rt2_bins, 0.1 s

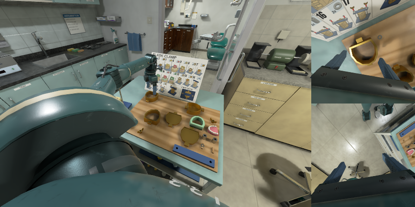R 384 -244 325, 0 0 -100, 0 100 0, 110. L 482 596 84, 0 0 -100, -22 -98 0, 95. Base. Head 50 40. Camera 84 65 516, 48 59 -65, 77 -64 0

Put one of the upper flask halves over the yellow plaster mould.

0 128 128 128 128 128 128 0 129 128 125 128 128 128 35 128 128 128 128 128
